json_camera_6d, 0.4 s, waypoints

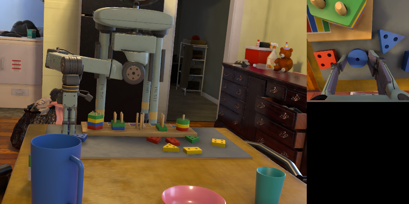R -328 102 1474, -9 98 20, 17 22 -96, 57. Base. Camera 451, 8 -98 -20
{"arm": {"position": [-0.328, 0.102, 1.474], "rotation": [0.981, 0.047, 0.187, 0.173, 0.215, -0.961], "gripper": 0.057}, "base": [0.000, 0.000, 0.000]}

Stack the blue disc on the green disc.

{"arm": {"position": [-0.328, 0.102, 1.474], "rotation": [0.981, 0.048, 0.187, 0.173, 0.214, -0.961], "gripper": 0.044}, "base": [0.000, 0.000, 0.000]}
